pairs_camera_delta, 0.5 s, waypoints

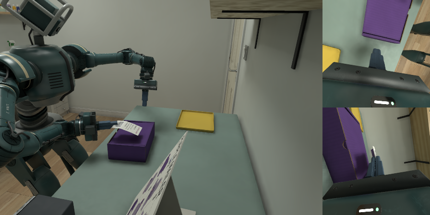R -195 70 915, 97 -7 23, 1 -94 -34, 0. L -84 -18 1104, -7 100 2, -99 -7 11, 0. Base. Camera 523, 2 -94 -35

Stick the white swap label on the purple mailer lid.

R: position x=+15 y=-11 z=+29 rotation rx=+0.0 ry=-0.5 rz=-0.2 grip=+2 | L: position x=+0 y=+0 z=+0 | base forward=+0 left=+0 turn_left=+0.0
